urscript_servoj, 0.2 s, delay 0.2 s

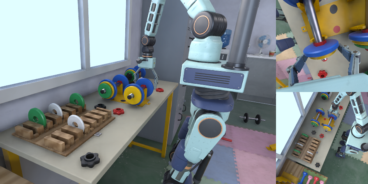R joints 34 40 4 126 -9 14 -110, 352 -186 68, -1 1 -100, 100 -4 -1, 118. Torso joints 442. Base. Camera 25 828 377, 33 -89 -31, -93 -36 5
servoj([0.5899, 0.7051, 0.0688, 2.2017, -0.1652, 0.2495, -1.9123])
rq_move(37)
set_torso([0.442])
set_base([0.000, 0.000, 0.0000])

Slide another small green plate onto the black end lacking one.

servoj([0.5949, 0.5408, 0.0979, 2.2161, -0.1208, 0.3999, -1.9347])
rq_move(42)
